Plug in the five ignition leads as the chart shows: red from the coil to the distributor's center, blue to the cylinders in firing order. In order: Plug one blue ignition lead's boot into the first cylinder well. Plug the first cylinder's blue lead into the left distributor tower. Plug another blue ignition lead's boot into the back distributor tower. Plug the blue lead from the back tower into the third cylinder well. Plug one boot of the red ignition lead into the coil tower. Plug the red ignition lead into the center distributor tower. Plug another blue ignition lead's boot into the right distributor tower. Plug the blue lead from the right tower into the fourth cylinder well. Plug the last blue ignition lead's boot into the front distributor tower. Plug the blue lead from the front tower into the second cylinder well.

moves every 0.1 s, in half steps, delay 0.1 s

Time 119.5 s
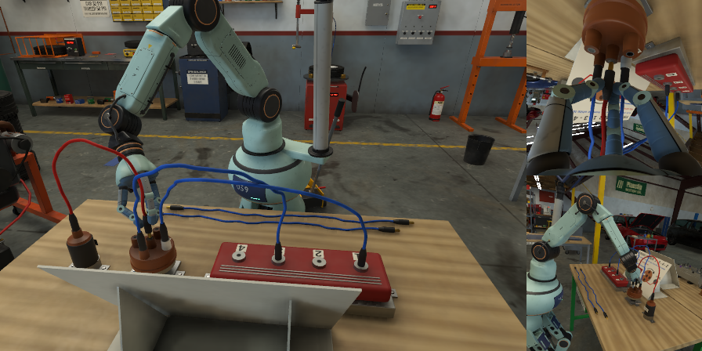C527 R434599398535569436594477527007t500476647i505501648m495502648e456495480

R500508500
R500506500
hold
Rm531483474
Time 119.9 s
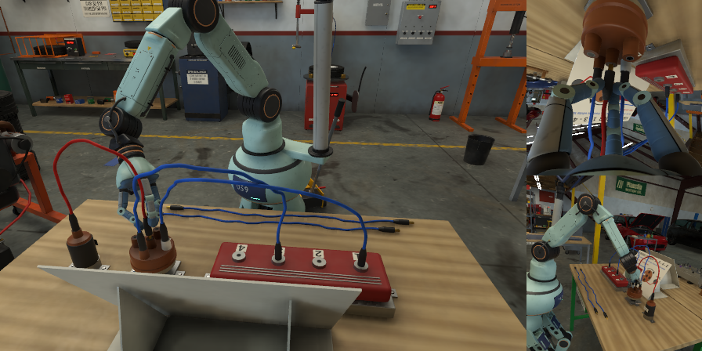C527 R434600398535569436594477527007t500476647i505501648m495502649e455496479

hold
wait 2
R500506500t500530483i462480462m538479462
R500512500t500532481i460479459m539478459
R501518497
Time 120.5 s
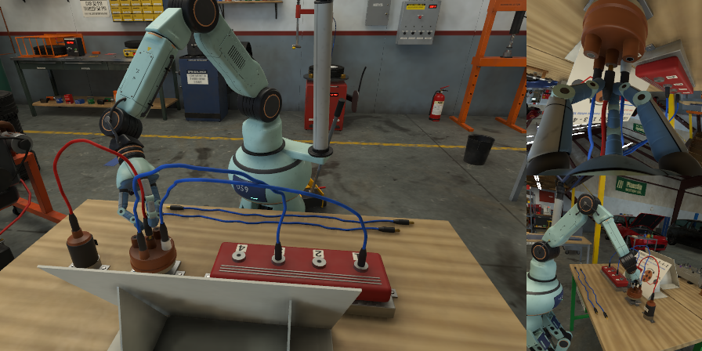C527 R434600398535569436594477527007t500477646i504501648m495502648e455496479

R501524497
R501520497
R502520499
Rt500530483m540477458
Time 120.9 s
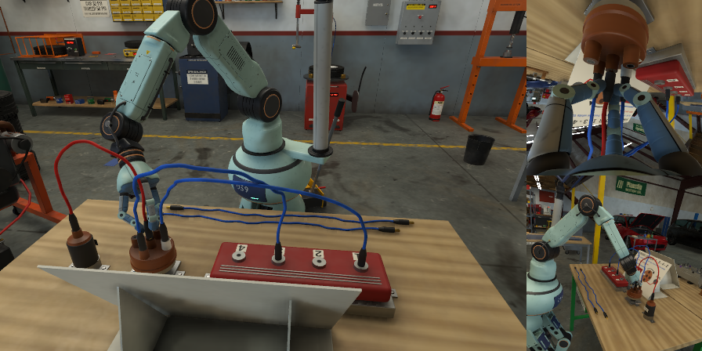C527 R434603398535568436594477527006t500478645i503503648m494503649e454497478

Ri462477459
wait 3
R504516498
hold
R503518497
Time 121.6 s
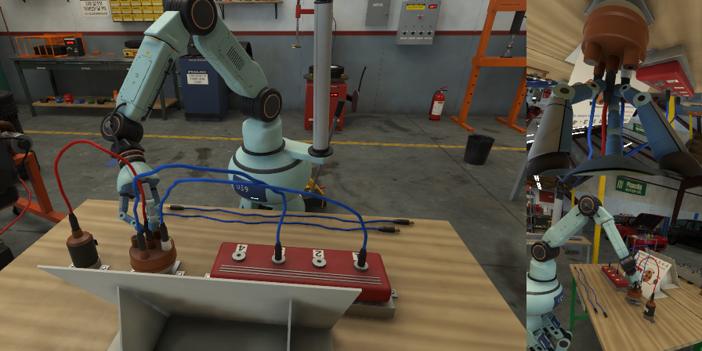C527 R434603398534568436594478527006t500479645i503503648m493503649e454497478

hold
hold
R502512499
hold
hold
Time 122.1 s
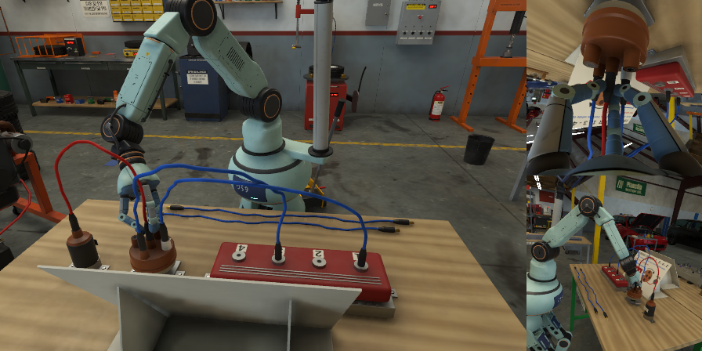C527 R434604397535569436594478527006t500479645i503503648m494503649e454498478

hold
R502508499
R502504499
R500500500
R500496500501500497500
hold
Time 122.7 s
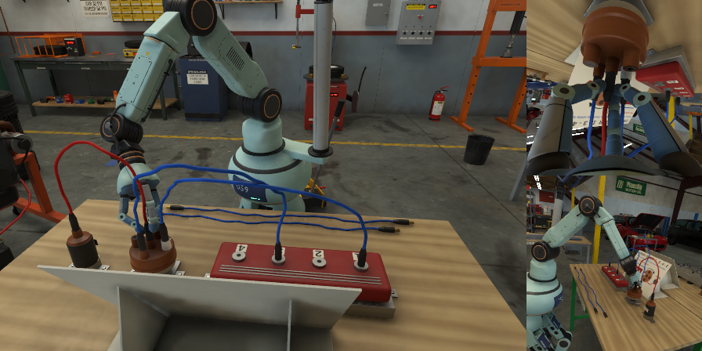C527 R434604397535569436594477527006t500478645i503503648m494503649e454498478

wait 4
Rt500495499i490494491m511494491
Rt500484499i507503500m496503499
Rt500485498
Rt500486499i503502499m498502499
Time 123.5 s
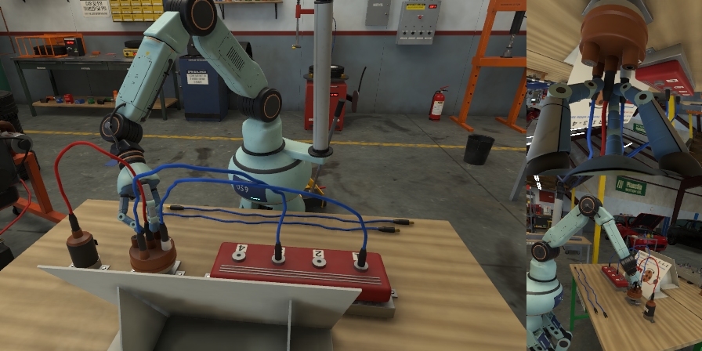C527 R434603397535569436593476527012t500472644i505503647m493503648e454498478

Rt500498502
R500500500t500504502
Rt500507502m501499499
hold
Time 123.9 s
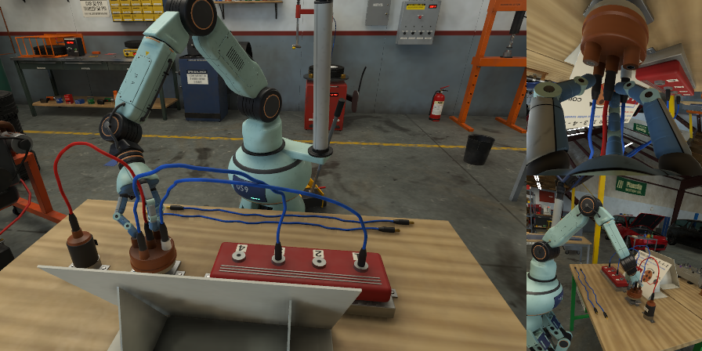C527 R434603397535569436593476526022t500463645i508505647m491505647e454498478

hold
Rm500499500
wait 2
R499500503m500498499
R499498507
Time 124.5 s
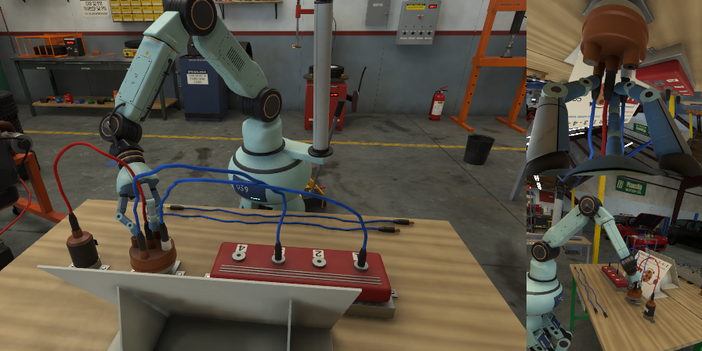C527 R434603397535569436593476527019t500468646i508505647m491505647e454498478

R494494516m501498499
R489492526501500502500m502498499
R485492541499500509500m503498498
R481496554499498518500m503498498
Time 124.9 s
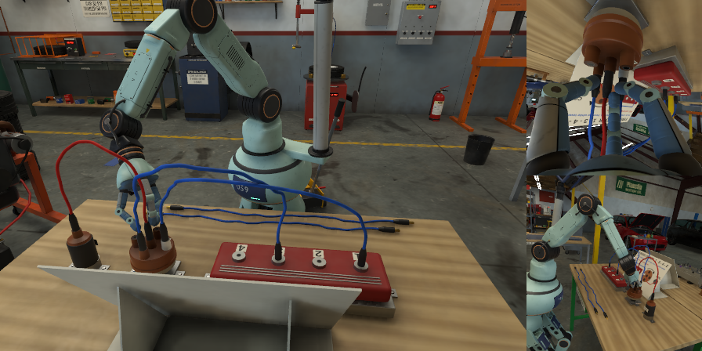C527 R432602402534569436594478526019t500468646i508505647m491504646e454496480

R481498562501496532500t500499500m500501500
R481502567504494546500
R484506570509490561500m499501501
R486510569513484573500m499501501
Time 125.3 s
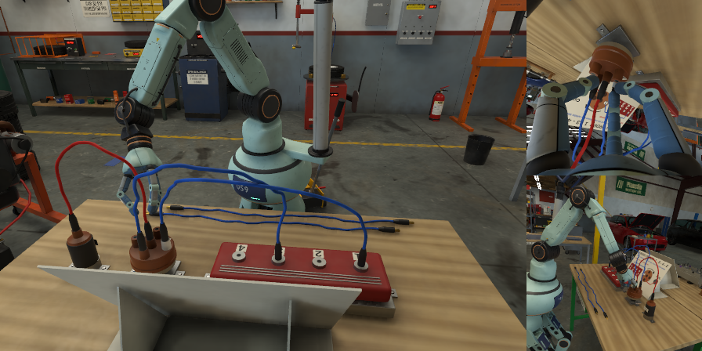C527 R427602416515577438596504529019t500467646i508505647m492504646e459489488

R487510566522478573500
R487510566531472574500
R486510569541466572500
R486514569550464568500
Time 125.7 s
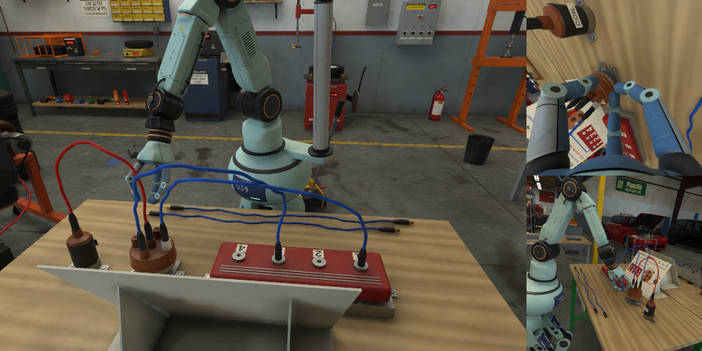C527 R423605432480586454575544550019t500467646i508505647m492505646e471481495

R487514551546470552500
R491514536539476536500
R494516531537480526500
R495516528534482523500
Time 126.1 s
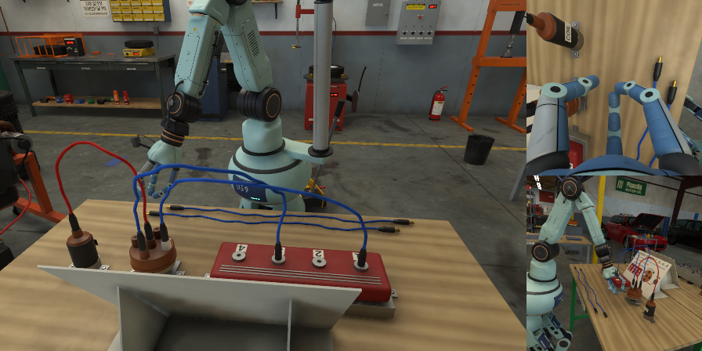C527 R420607443457587476546544578019t500467646i508505647m492505647e475480495

R493524535545476524500
R492536547564470527500
R493548551567470524500
R495552544559476516500
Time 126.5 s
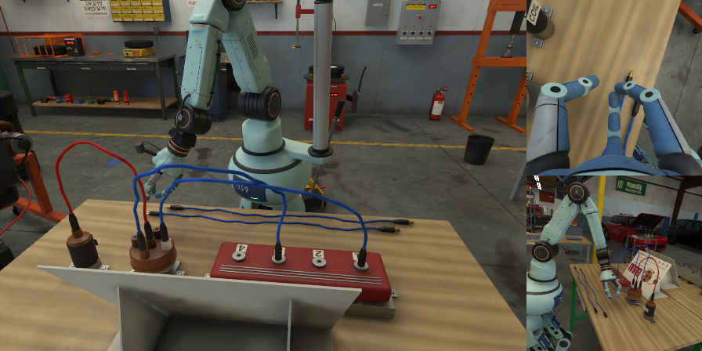C527 R419613453444583501523515596019t500467646i508505647m492505647e474483488

R494550533544484512500
R497544523527490506500
R499534513512496502500
R499524509
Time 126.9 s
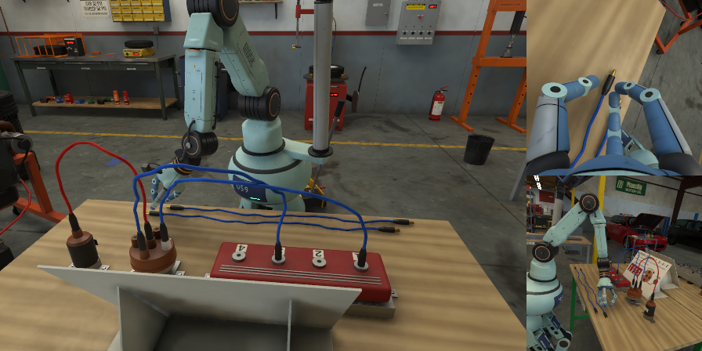C527 R418623460438576517513488599019t500467646i508505647m492505647e469493474

R500512504
hold
R500500500
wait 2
R499508503501504502500
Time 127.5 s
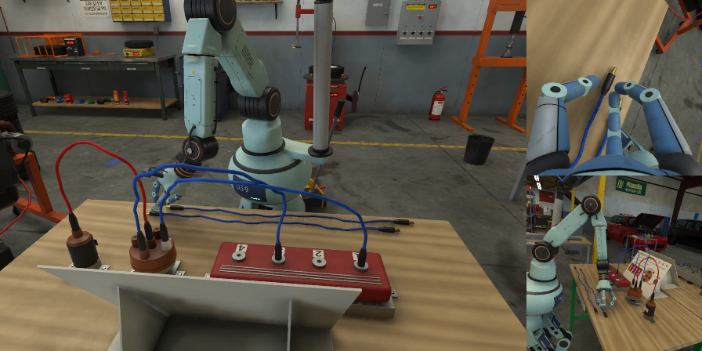C527 R417626461438576517513488598019t500467646i508505647m492505647e467495471

R499516507501508502500
R498524510501510502500
R498530512499510503500
R499530509499508503500
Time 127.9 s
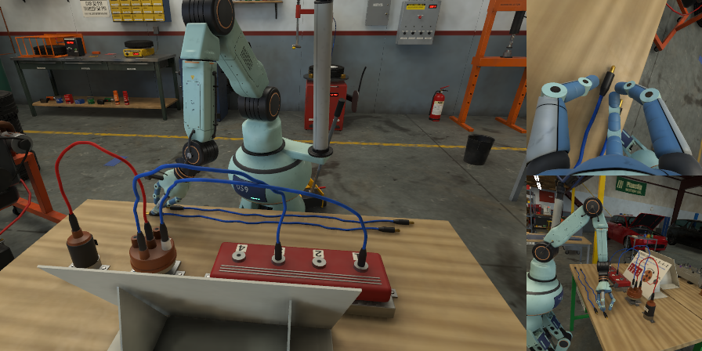C527 R417629462438576521518488598019t500467646i508505647m492505647e466498469

R500526504
R499518503
R499510503
Rt500499501
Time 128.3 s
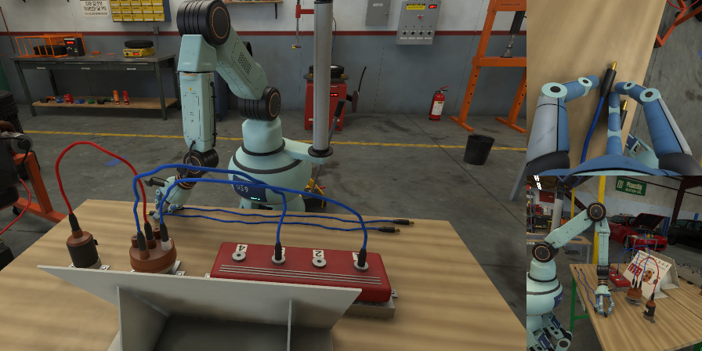C527 R417634463438575523521488597019t500467646i508505647m492505646e464503465

hold
Rt500499502m498500501
hold
Rt500498501
hold
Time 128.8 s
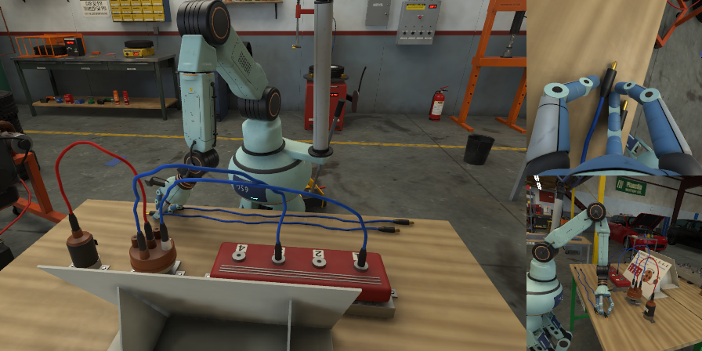C527 R417634463437575522521489597019t500467647i508505647m492505647e464503465

Rt500497500
hold
Rt500505500i496498500m504498500
Rt500505500
Ri496498500m504498500
Rt500505500
R502508504t500505500
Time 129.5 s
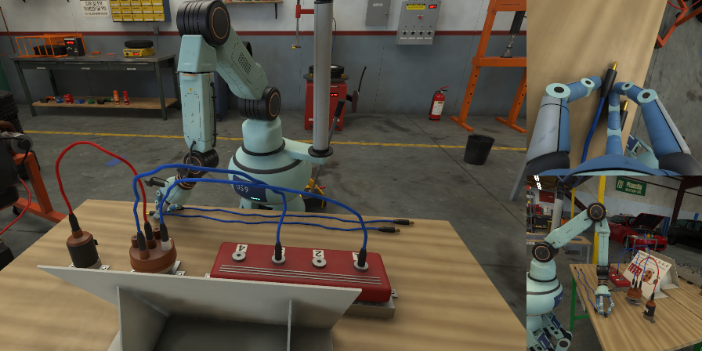C527 R417634463437575522521489597014t500470647i507503648m494503647e464503465

Rt500505500
R499510503t500505500
R500510504t500506500
hold
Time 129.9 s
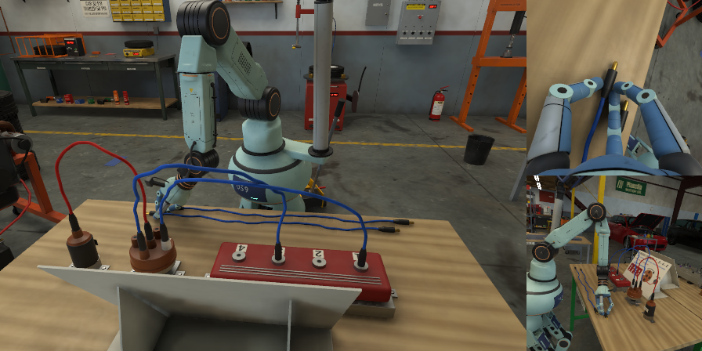C527 R417634463437575522521490597011t500474647i507503648m494504648e463503464

Rt500504498i492497496m506496496
Rt500512495i482491489m516490489
Rt500520491i474486480m525485480
Rt500521490i472486477m527484477
